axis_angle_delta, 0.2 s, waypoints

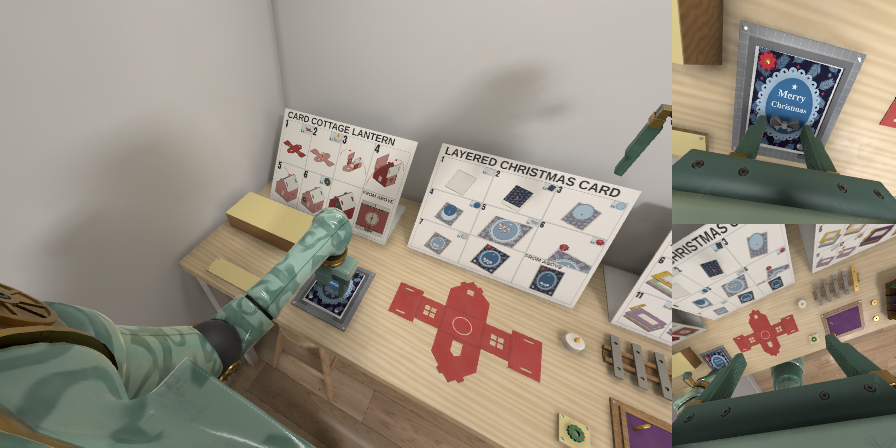R 604 -215 418, 0 0 -100, -17 -99 0, 110. L 445 237 34, -1 1 -100, 0 -100 -1, 48. Base. Head 29 46. Camera 106 39 659, 61 33 -72, 48 -88 0

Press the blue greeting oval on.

right position: 0.0 0.0 0.0
left position: 0.0 0.0 0.5; rotation: -0.17 -0.88 0.45 0.1; gripper: 0.8
